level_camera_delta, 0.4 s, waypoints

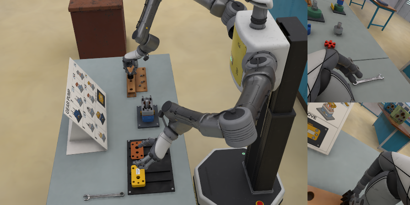R -171 1195 1610, -7 100 1, -98 -7 19, 1, tips 16 37 134, 18 61 135, 7 49 69, -11 46 62. L -97 1122 950, -77 59 23, 13 -21 97, 67, tips 12 -9 134, 26 -93 136, 6 -92 135, -11 -44 71. Base. Camera 1279, -2 66 75, 100 3 0

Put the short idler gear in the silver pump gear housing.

R514454472500497499499t501511497i501490497m500500499r500500498 L500500500500500500501t500500500i500501499m500500500r500500500 B500500500
